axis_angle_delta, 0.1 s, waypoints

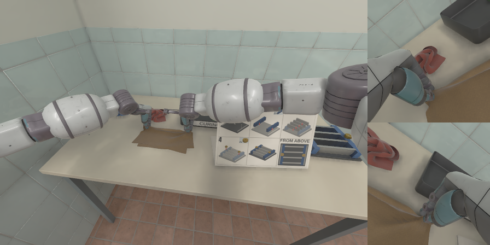R 804 42 47, -1 0 -100, 100 -9 -1, 0, tips 20 48 154, 35 56 153, 6 62 154. L 822 279 36, 0 0 -100, -100 7 0, 0, tips 20 -47 154, 27 -64 155, 6 -62 155. Base. Head 6 40. Camera 211 8 588, 76 7 -64, 10 -100 0

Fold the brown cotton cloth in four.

right position: 0.0 0.0 0.1; rotation: -0.30 -0.32 0.90 0.7; thumb: 0.5 3.1 -1.3; index: -0.6 -1.0 -0.5; middle: 0.0 -0.8 -0.4
left position: 0.0 0.1 0.0; rotation: -0.04 0.99 0.13 0.5; thumb: 0.4 -3.0 -1.2; index: 0.1 2.0 -0.9; middle: 0.1 0.9 -0.5
base: 0.0 0.0 0.0
head: -0.2 0.1
